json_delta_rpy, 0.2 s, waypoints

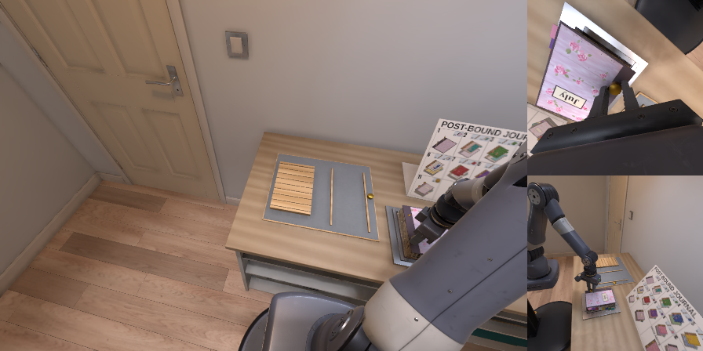R 402 -226 84, 0 -1 -100, -77 64 -1, 26. Base. Camera 16 170 731, 62 14 -77, 22 -97 0

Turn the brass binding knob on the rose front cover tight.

{"arm": {"position": {"x": -0.2, "y": 0.0, "z": 0.3}, "rotation": {"roll": 0.0, "pitch": 0.0, "yaw": -0.1}, "grip": 0.33}, "base": {"forward": 0.0, "left": -0.1, "turn_left": 0.0}}
